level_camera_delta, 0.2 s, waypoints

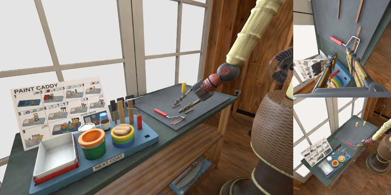R 171 324 652, -61 72 34, 57 69 -44, 34. Base. Camera 1278, -2 38 93, 100 4 0

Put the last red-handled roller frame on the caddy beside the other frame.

R490506509512489487500 B500500500
